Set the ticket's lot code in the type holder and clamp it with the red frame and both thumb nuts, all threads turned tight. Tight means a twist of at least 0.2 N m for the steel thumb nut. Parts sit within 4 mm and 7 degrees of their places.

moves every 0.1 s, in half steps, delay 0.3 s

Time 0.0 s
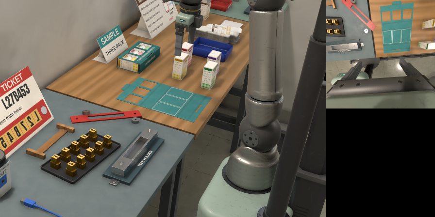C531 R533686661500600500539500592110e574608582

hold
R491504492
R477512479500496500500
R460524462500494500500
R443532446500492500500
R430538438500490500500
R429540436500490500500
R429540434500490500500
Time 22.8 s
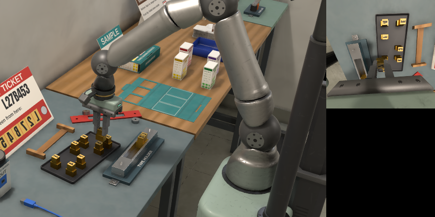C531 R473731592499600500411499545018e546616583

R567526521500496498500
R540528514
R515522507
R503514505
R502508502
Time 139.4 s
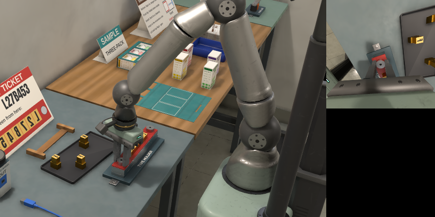C531 R490743573500600500427500568023e548615576

R500500500500564500500
R500500500500544500500
R500500500500490500500
hold
hold
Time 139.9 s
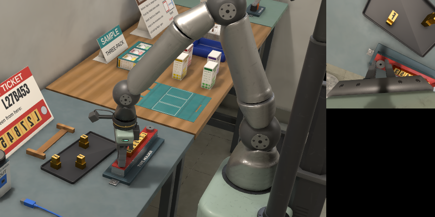C531 R490743573500600500489500599024e548615572

hold
hold
R500500500500512500500
R500500500500530500500
R500500500500540500500
R500500500500542500500
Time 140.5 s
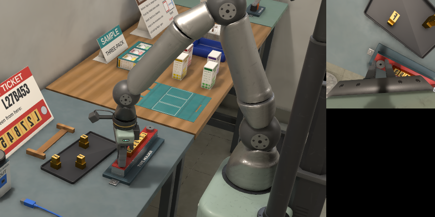C531 R490743573500600500483500599023e548615573

R500500500500528500500
hold
hold
R500500500500502500515
hold
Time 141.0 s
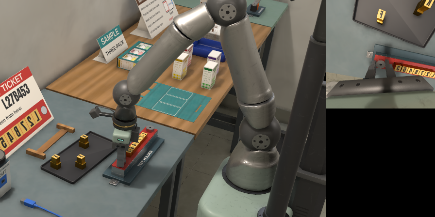C531 R490743573500600500509500600025e548615571

hold
hold
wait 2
R500486500
R500468500
R500444500
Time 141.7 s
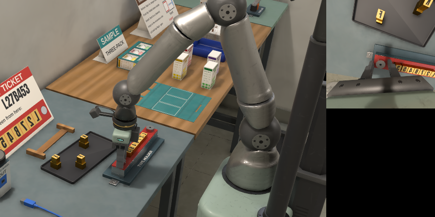C531 R490743573500600500510500599040e548615571

R500426500
R502424500
R500436500
R500458500
R500476500
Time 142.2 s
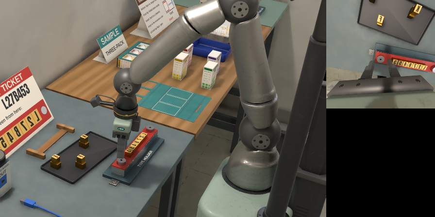C531 R490731573500600500510500599040e557611570

R500488500
R498494500
hold
R500500500
hold
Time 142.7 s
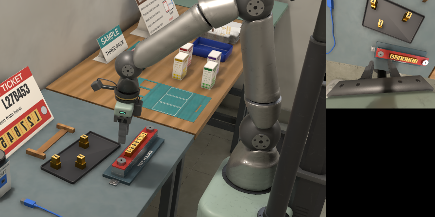C531 R490721573500600500510500599040e564609570

hold
hold
hold
hold
hold
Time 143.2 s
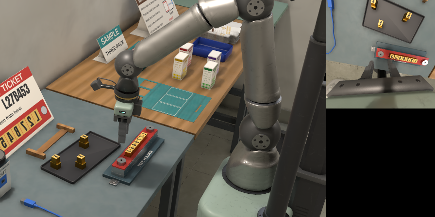C531 R490720573500600500510500599040e564609570

hold
hold
hold
hold
hold
